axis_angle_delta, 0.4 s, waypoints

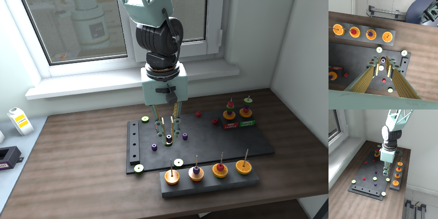R 674 -170 150, 1 0 -100, -53 84 -1, 20. Base. Camera 218 -412 659, 69 38 -61, 43 -90 -7

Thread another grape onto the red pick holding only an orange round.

position: -7.6 -4.1 3.8; rotation: 0.11 0.99 -0.13 0.8; gripper: 1.7
base: 0.0 0.0 0.0
